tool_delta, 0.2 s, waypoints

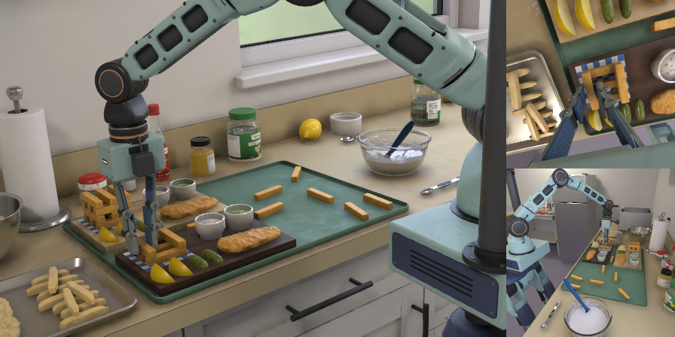R -221 481 1090, 0 100 0, 81 0 59, 23. Base. Camera 541, -2 32 95, 100 6 0

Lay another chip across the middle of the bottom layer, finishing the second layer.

R500501484500500500540
